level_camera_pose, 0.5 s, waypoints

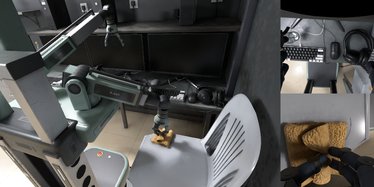R 58 734 683, -10 99 5, -89 -11 44, 0, tips 0 -8 145, 12 10 145, -12 8 147. L -233 321 1261, 0 100 0, 94 0 -34, 126, tips 0 75 145, 12 -74 147, -12 -74 147. Camera 1433, -5 54 84, 100 9 0
R514683421490599505411489544000t500500500i500500500m500500500 L442580565500600500594500466126t500500500i500500500m500500500

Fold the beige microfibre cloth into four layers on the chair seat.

R516684420490599505411489544026t500485500i500513502m500514500
